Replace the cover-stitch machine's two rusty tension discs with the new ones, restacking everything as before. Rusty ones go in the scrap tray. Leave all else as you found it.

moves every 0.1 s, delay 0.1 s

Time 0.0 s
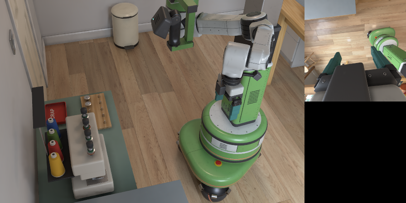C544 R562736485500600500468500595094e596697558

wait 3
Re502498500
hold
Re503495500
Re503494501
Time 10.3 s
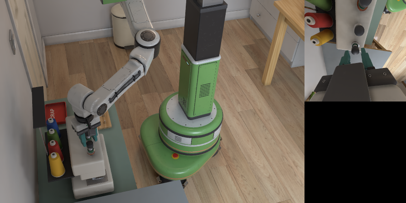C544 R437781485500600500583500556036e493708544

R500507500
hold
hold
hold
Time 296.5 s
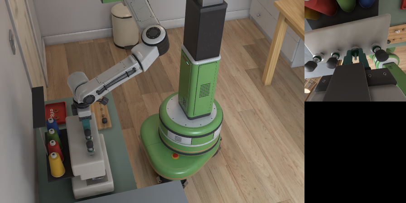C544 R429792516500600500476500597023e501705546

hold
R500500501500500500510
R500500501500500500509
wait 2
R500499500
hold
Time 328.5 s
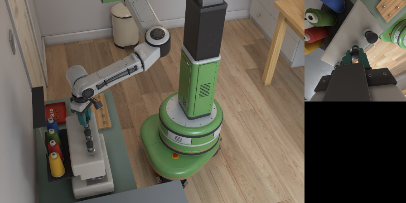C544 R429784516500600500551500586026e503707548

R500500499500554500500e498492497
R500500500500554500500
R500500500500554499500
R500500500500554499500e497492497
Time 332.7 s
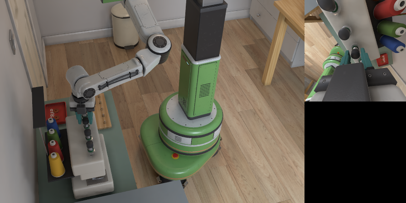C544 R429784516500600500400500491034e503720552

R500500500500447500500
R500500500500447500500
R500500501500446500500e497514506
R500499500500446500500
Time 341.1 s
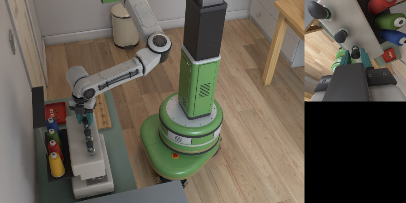C544 R429785516500600500401500511034e504718552

R500500500500447500500
R500500500500446500500e498513506
R500500500500446500500
R500500500500447500500e498513506
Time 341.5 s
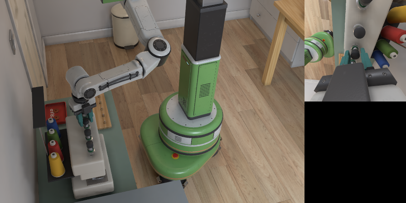C544 R429785516500600500422500437034e503724554

R500500501500447500500
R500499500500447500500e497514507
R500499500500454500500
R500500500500463500500
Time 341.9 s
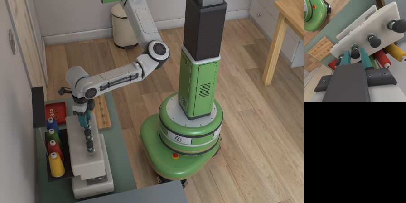C544 R429785516500600500489500401034e501730557

R500500501499479500500
hold
R501500500500499500500
hold
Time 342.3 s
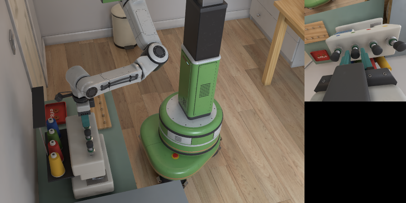C544 R429785516500600499524500403034e500733558

R500500500500500500466
hold
hold
hold
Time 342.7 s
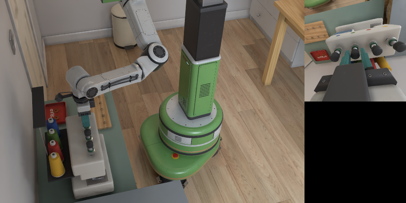C544 R429785516500600500524500403032e500734558

hold
hold
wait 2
R500499499500514500500e502493496
R500499499500530500500
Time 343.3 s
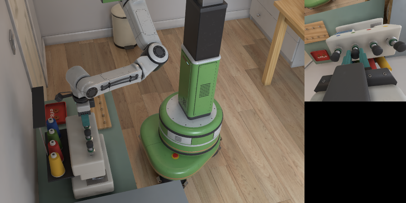C544 R429785516500600500524500403025e500734558

R500499499500542500500
R501499499500550500500e505483492
R501500499500553500500
R501500499500554500500
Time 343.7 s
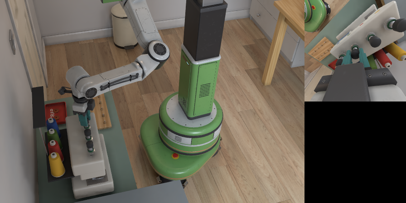C544 R429785516500600500469500405025e502728556

R501500499500554499500e503483493
R501500499500555499500
R501500499500555499500
R501500499500554500500e502485494
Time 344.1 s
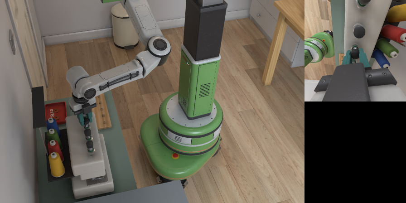C544 R429785516500600500411500455025e503722553

R501500499500554500500
R501500499499554499500
R501500499499554500500e500485494
R501500499499555500500
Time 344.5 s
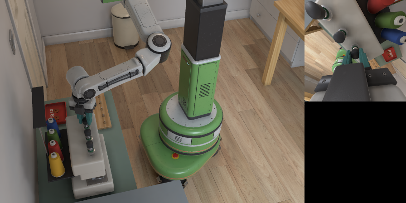C544 R429785516500600500405500532025e504717551

R501500499499555500500
R501500499500554500500
R501500498500554500500e499489496
R501500498499554500500
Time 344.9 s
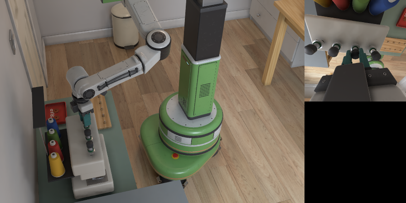C544 R429785516500600500456500590025e504712549

R501500498499554500500
R500500499500554500500e498490496
R500500499500554500500
R500500499500555500500
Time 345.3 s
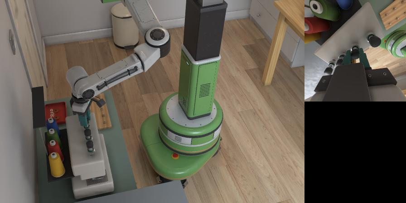C544 R429785516500600500532500595025e503708548

R500500499500555500500e498491497
R500500499500554500500
R500500499500554500500
R500500499500555500500e498492497
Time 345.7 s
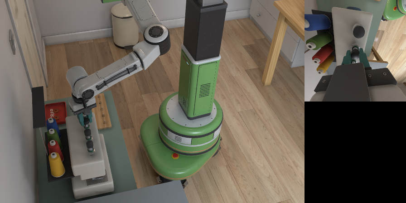C544 R429785516500600500590500544025e503705547

R500500499500555500500
R500500499500553500500
R500500499500546500500
R500500499499537500500e498494498
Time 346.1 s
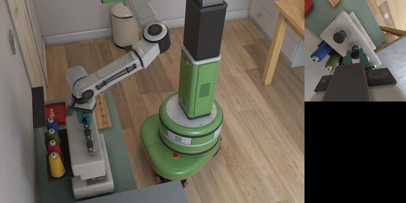C544 R429785516500600500594500467025e502702546

R500500499499522500500
hold
R500500499500502500500
hold
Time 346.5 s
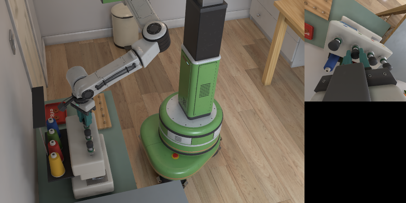C544 R429785516500600500578500437025e502701546

hold
R500500499499500500510
R500500499499500500508
hold
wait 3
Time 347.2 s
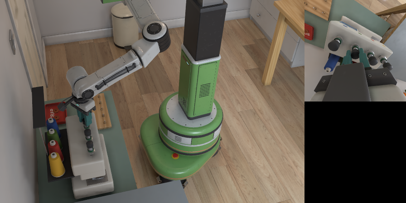C544 R429785516500600500577500436025e502701546

hold
hold
hold
hold
R500500500500486500500
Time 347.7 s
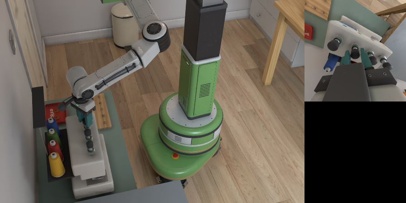C544 R429785516500600500577500436033e502701546

R500500500500470500500
R500500500500458500500e500504501
R500499501500451500500
R500499501500447500500
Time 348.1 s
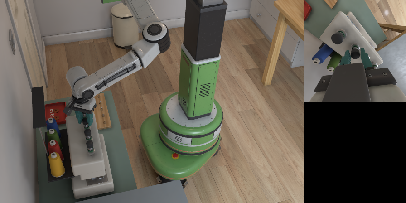C544 R429785515500600500598500478033e502702546

R500500501500446500500e502506502
R501500500500446500500
R500499500500447500500e501506502
R500499500500447500500
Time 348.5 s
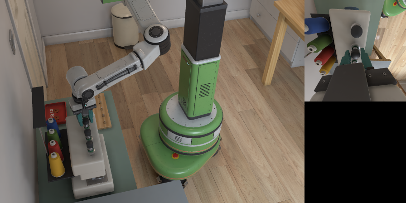C544 R429785516500600500584500554033e503705547

R500500500500446500500e501506502
R500500500500446500500
R500500500500446500500
R500500501500447500500e501508503
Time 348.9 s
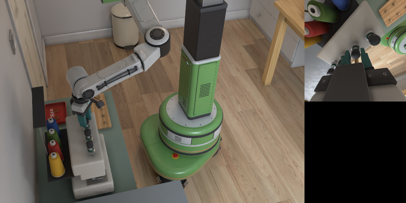C544 R429785516500600500521500598033e503708548

R500499500500447500500
R500499500500446500500
R500500501500446500500e500509503
R500500500500446500500
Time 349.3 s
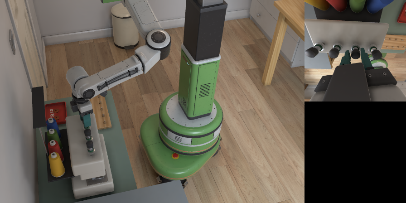C544 R429785516500600500446500584033e504712549

R500500500500447500500
R500500500500447500500e500510504
R500499501500446500500
R500499500500446500500
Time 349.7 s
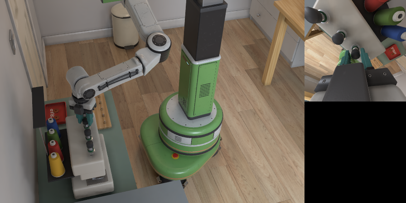C544 R429785516500600500402500521033e504717551

R500500501500447500500e499512504
R500500500500447500500
R500499500500446500500
R500499500500446500500e497514506
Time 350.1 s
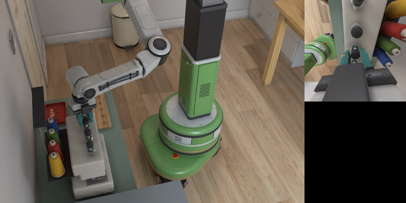C544 R429785516500600500416500445033e503722553

R500500501500447500500
R500500500500447500500e497513506
R500500500500448500500
R500499500500454500500
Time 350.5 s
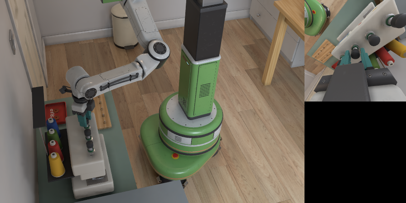C544 R429785516500600500479500402033e502728556

R500500501500463500500e497510505
R500500500500478500500
hold
hold
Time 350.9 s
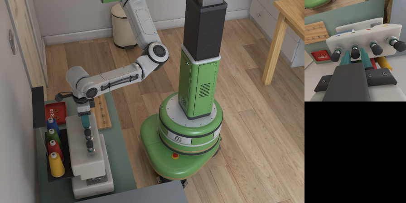C544 R429785516500600500524500403033e501732558

hold
R500499501500500500466
hold
hold
hold
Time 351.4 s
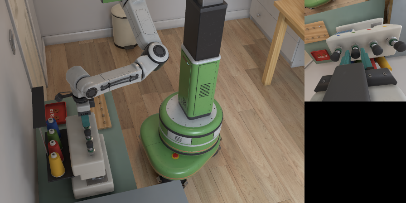C544 R429785516500600500524500403033e500732558

hold
R500500500
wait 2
R500500500500514500500
R500500500500530500500
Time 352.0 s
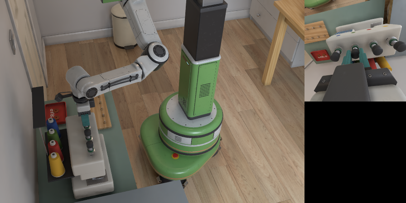C544 R429785516500600500524500403025e500732558

R500500500500542500500e504486493
R501500500500548500500
R501500500499552500500
R501500500499553500500e504484493
